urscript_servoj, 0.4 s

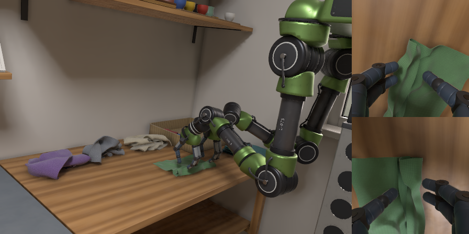R joints -41 3 112 -28 -82 -142, 454 30 52, 5 0 -100, -100 3 -5, 36, tips 0 -27 146, 12 26 147, -12 26 147. L joints -11 -9 125 -14 -75 -161, 462 177 51, 6 0 -100, 99 16 6, 36, tips 0 27 145, 12 -26 147, -12 -26 147. Torso joints 588. Base. Camera -283 1156 533, 63 -74 -23, -74 -66 13
servoj([-0.7158, 0.0605, 1.9588, -0.4837, -1.4350, -2.4785]) # right
rq_move(181) # right
set_thumb([0.000, -0.027, 0.146]) # right
set_index([0.012, 0.026, 0.147]) # right
set_middle([-0.012, 0.026, 0.147]) # right
servoj([-0.1894, -0.1591, 2.1854, -0.2432, -1.3024, -2.8160]) # left
rq_move(181) # left
set_thumb([0.000, 0.027, 0.145]) # left
set_index([0.012, -0.026, 0.147]) # left
set_middle([-0.012, -0.026, 0.147]) # left
set_torso([0.588])
set_base([0.000, 0.000, 0.0000])

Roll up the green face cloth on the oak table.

servoj([-0.7195, 0.0597, 1.9584, -0.4854, -1.4363, -2.4755]) # right
set_middle([-0.012, 0.027, 0.147]) # right
servoj([-0.1892, -0.1590, 2.1853, -0.2428, -1.3034, -2.8163]) # left
set_index([0.012, -0.026, 0.146]) # left
set_base([0.000, 0.000, 0.0002])
